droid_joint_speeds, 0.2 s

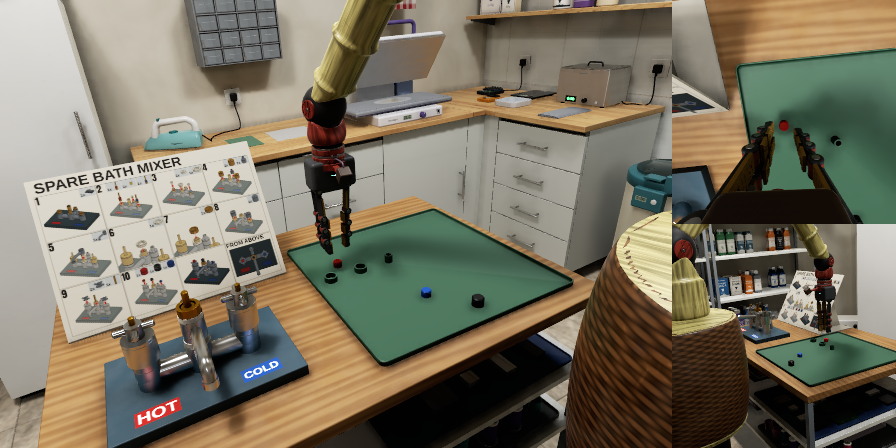R joints -11 39 32 70 0 39 20, 681 125 71, -1 0 -100, -16 -99 0, 31. Torso joints 371. Base. Camera -20 533 486, 78 -46 -42, -54 -84 -7

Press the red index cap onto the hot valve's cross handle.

[0.01, 0.05, 0.01, -0.03, 0.00, -0.03, -0.02, 0.77, 0.000, 0.000, 0.000, 0.00]
